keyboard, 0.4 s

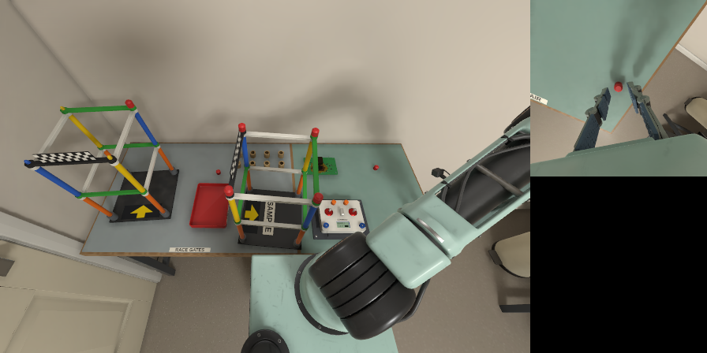R 614 760 326, 0 100 0, 71 0 70, 40. Base. Head 0 57. Camera 808, 0 84 54, 100 0 0

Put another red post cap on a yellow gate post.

> a1 f11
